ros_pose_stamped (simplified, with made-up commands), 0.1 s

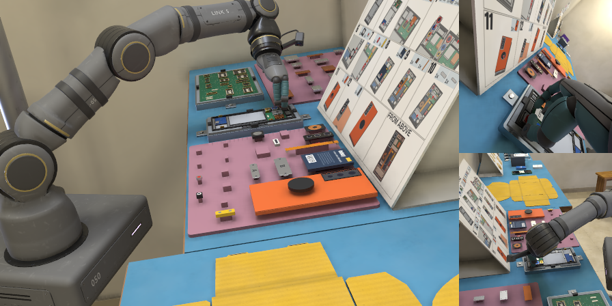R 451 302 20, 4 -10 -99, 32 -94 11, 6, tips 15 27 88, 15 54 92, 5 37 62. Base. Camera 667 -633 352, -32 86 -39, 95 28 -14
pose: {position: {x: 0.4507, y: 0.3019, z: 0.0199}, orientation: {x: 0.985, y: 0.164, z: 0.012, w: 0.055}}
gripper: {position: 0.0057}
thumb: {thumb_x: 0.0147, thumb_y: 0.0273, thumb_z: 0.0879}
index: {index_x: 0.0146, index_y: 0.0543, index_z: 0.0918}
middle: {middle_x: 0.0054, middle_y: 0.0368, middle_z: 0.0616}
base: {forward: 0.0000, left: 0.0000, turn_left: 0.000}

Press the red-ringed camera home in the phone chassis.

pose: {position: {x: 0.4529, y: 0.2967, z: 0.0282}, orientation: {x: 0.983, y: 0.173, z: 0.009, w: 0.059}}
gripper: {position: 0.0118}
thumb: {thumb_x: 0.0142, thumb_y: 0.0222, thumb_z: 0.0930}
index: {index_x: 0.0146, index_y: 0.0541, index_z: 0.0918}
middle: {middle_x: 0.0054, middle_y: 0.0370, middle_z: 0.0613}
base: {forward: 0.0002, left: 0.0001, turn_left: 0.000}
